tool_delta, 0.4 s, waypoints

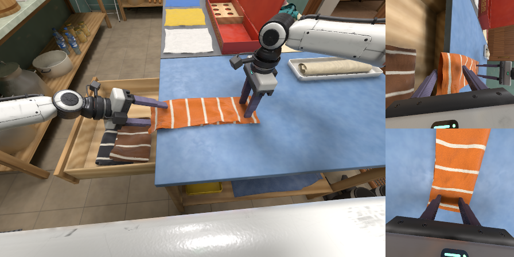R 192 435 387, 0 100 0, -9 0 100, 56. L -124 449 365, 74 57 34, 52 -82 24, 80. Base. Head -5 56. Camera 1250, 0 83 56, 100 0 0

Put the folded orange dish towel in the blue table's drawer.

R499500502500500500501 L501510491500500500494 B500500500
